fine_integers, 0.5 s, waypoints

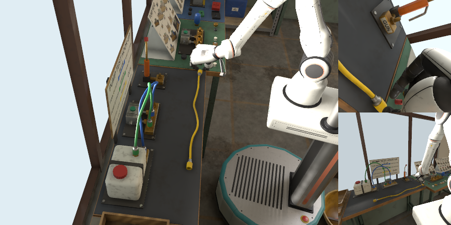R 557 -162 56, 4 -53 -85, 100 9 -1, 7, tips 22 46 175, 23 86 177, 9 62 104, -14 57 92, -30 56 83. Camera 352 1202 1115, 18 -67 -72, -95 -30 4
55737,-16159,5607,18096,19865,-5308,671,2197,4599,17523,2256,8649,17706,902,6151,10384,-1402,5691,9216,-3042,5590,8322

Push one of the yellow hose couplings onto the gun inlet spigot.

55888,-16718,2318,18010,19934,-5172,1438,2109,4059,17671,2073,9192,17855,895,6142,10535,-1404,5715,9386,-3037,5499,8488
